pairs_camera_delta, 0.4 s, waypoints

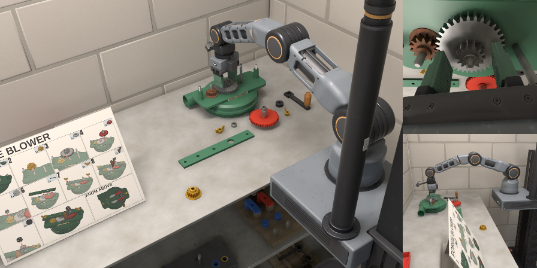R 89 -200 1703, 8 78 62, 73 -47 50, 56. Base. Camera 1015, -7 -78 -62

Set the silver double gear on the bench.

position x=+0 y=+8 z=+7 rotation rx=+0.1 ry=-0.1 rz=+0.0 | base forward=+0 left=+0 turn_left=+0.0
